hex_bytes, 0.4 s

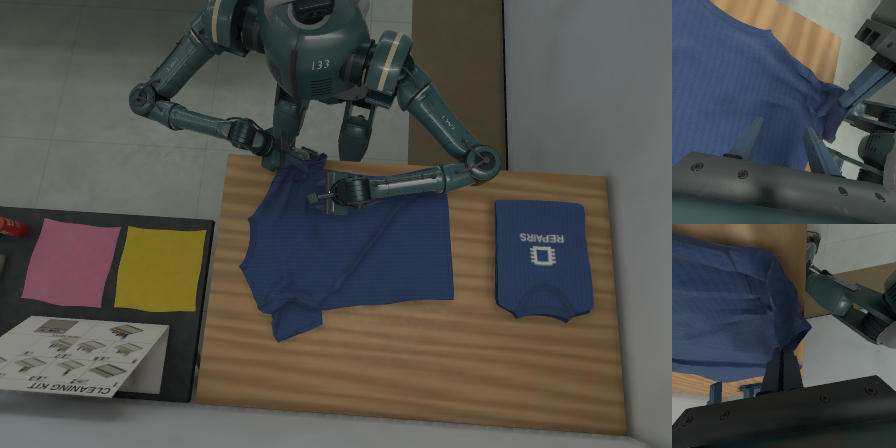R -126 1120 444, 59 81 -2, 1 1 100, 3. L -53 1106 330, -46 87 20, 3 -21 98, 56. Base. Camera 2018, -1 98 22, 100 1 0

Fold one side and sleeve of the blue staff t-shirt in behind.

81F70D7B583F6ED81BFF0717B4387B73779C8947E7800800800
